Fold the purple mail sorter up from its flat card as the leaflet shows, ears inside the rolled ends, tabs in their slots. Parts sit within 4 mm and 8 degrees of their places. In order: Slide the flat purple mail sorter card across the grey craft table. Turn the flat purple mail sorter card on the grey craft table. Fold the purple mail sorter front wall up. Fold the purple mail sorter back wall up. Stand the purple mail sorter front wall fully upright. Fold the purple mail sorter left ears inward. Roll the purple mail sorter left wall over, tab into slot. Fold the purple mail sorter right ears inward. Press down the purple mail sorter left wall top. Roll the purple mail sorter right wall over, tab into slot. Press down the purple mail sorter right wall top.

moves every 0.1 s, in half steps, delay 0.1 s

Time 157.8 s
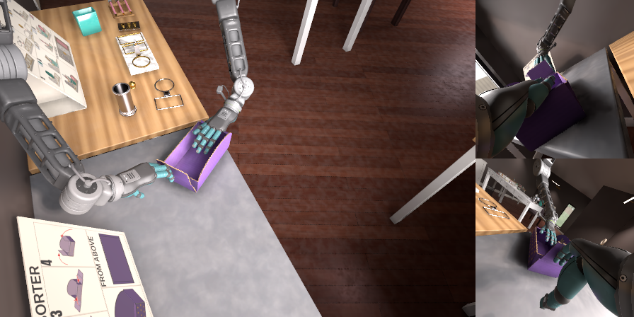C555 R453692361526594522570466563070t515505624i521590626m504590625r488591622e371620391 L490712414476590462544545578029t554396573i527357597m504347602r483355598e495626517

R525486529509490493500t500516500i500490500m500496500r500495500 Lt502501500
R523486528510490491500t501528496i499484499m501492499r500498500 Lt501501500
R520486531507492492500t502535492i500480497m501488498 Lt500501501
R517490533507494494500t500490500i500504500m500500501 Lt501501501
R514496536507494494500m500506501 Lt501501501
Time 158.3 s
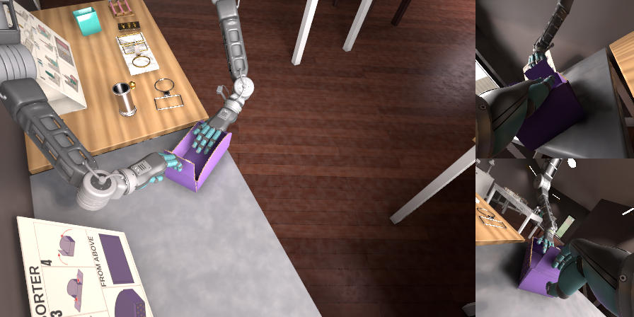C555 R461687368530590531562457566019t517538620i521569624m504576624r488583622e375620392 L490712414476590462544545578028t553395573i527357597m504347602r483355598e495626517

R514506536507492494500m500508501 Lt501500501
R514518536506492496500i500508500m500503500 Lt500500501
R516528532505492498500i501507500 Lt499500501
R514534525503492497500i501506500m500499500
R509540516500492500500 Lt499500500
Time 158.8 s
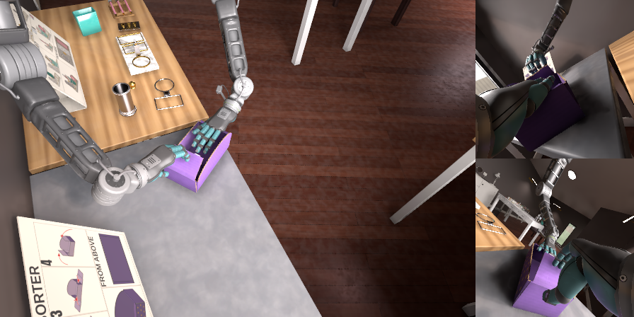C555 R465691377532587538555451567056t515512624i521582625m504583625r488583622e383620392 L490712414476589462544545578027t551394573i527357597m504347602r483355598e495626517

R505540510499490502500 Lt499500500
R500526504i500500501
Ri500498500 Lt500500501
R495504502
Lt500501501
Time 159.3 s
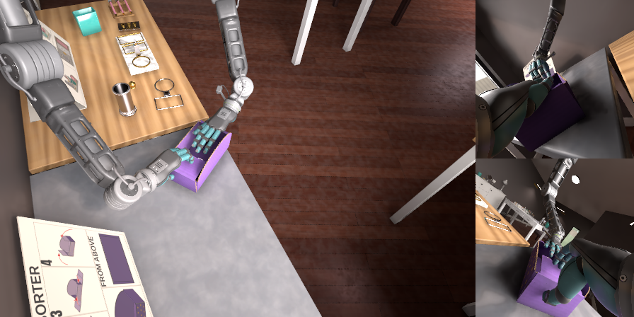C555 R467697378530587540551450570057t515511624i521583625m504583625r488583622e391617391 L490712414476589462544545578027t550393573i527357597m504347602r483355598e494626517

Rm500499500 Lt501502501
Rt500503500i500497500m500497500r500498500 Lt502502502
R500506500497494501500t500505500i500495500m500495500r500495500 Lt504502502
R503512499497486501500t500505500i500495500
R507512498497480503500t499500500i500495500m500501500r500495500
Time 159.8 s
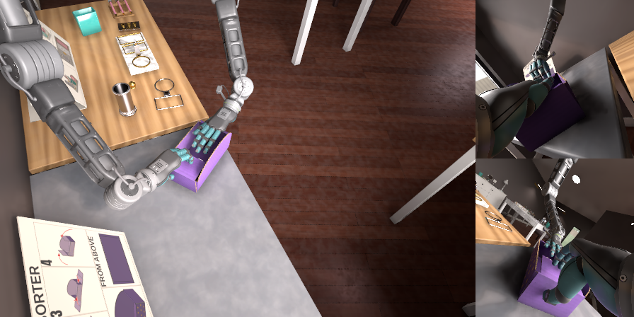C555 R467697378529587540551451571053t515513624i521580625m504582625r488581622e392617390 L490712414476589462544545578028t550394574i527357597m504347602r483355598e495626517

R505512498491486507500t500505500i499498500m500499500r500496500 Lt501501500
R500512500486494509500t500507500i499497500m500499500 Lt501501500
R492514503482500512500i499497500m500497500r500498500
R495512502480502512500t500505499i500495499m500496499r500497500
R495510502478500513500t500504499i500493499r500498500 Lt502501500
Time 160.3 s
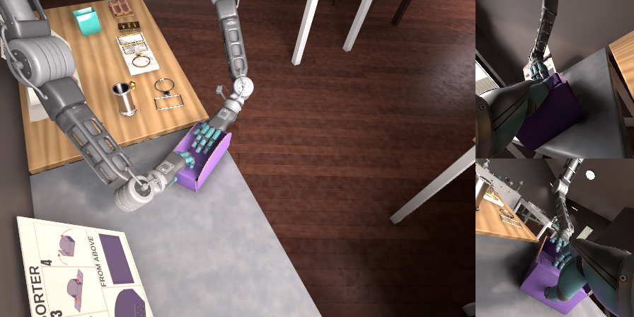C555 R468700377518593532547463580044t515520624i521578625m504579625r488576622e396615389 L490712414476589462544545578028t550395574i527357597m504347602r483355598e495626517

R495510502477500515500t500504500m500496500r500498499 Lt501500500
R495510502478500513500t500503500r500499500e472514513 Lt501500500
R496508500479500511500t500503500i500496500m500498500
R496508500481500510500t500503499i500496500m500497500 Lt501501501
R496506499483500511500t500503500i500496500r500499500
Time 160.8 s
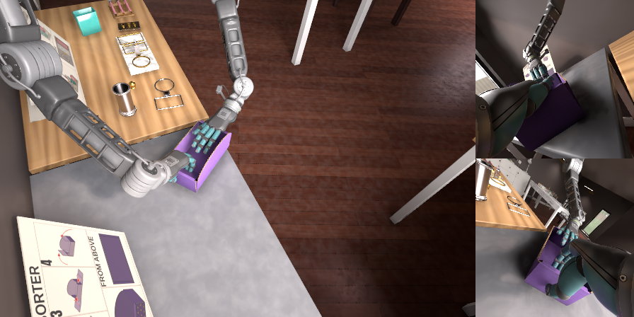C555 R467703376507599512549486586034t515525624i521573625m504575625r488573622e389618391 L490712414476589462544545578027t550394573i527357597m504347602r483355598e495626517

R496506500488502508500t500503500
Ri500496500m500498500
R495502502497500501500t500503500i500496500m500497500r500499500
hold
Rt500503500i500496500m500497500 Lt501501501
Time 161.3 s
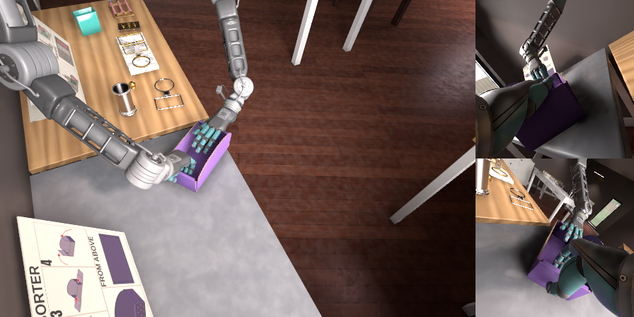C555 R467703375503600504550495586026t516529624i521569625m504571625r488572622e387618391 L490712414476589462544545578027t550394573i527357597m504347602r483355598e495626517

Rt500503499i500496499r500499500 L497502503500500500500
Rt500504499i500495499m500497499
R499500502t500505499i500494499m500496499r500499500
Rt500506498r500499500
Rt500508498i500494499r500498500
